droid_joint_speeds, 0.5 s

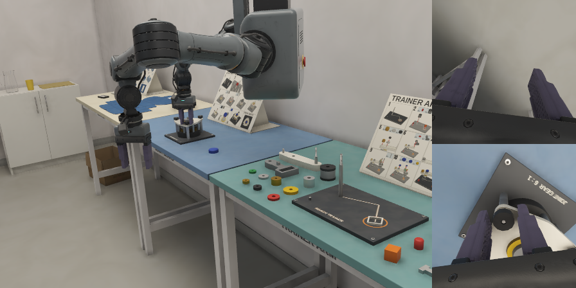R joints 105 59 -128 91 -65 7 -147, 483 -440 96, 0 0 -100, 100 -4 0, 35. L joints 120 65 -129 125 -74 4 56, 380 340 172, 0 0 -100, 100 -1 0, 67. Torso joints 475. Base. Camera -188 1470 601, 26 -92 -30, -97 -25 -7

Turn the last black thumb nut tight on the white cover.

[-0.01, 0.00, 0.02, 0.00, -0.01, -0.01, 0.09, 1.00, 0.00, 0.00, 0.00, 0.00, 0.00, 0.00, 0.00, 0.29, 0.000, 0.000, 0.000, 0.000]
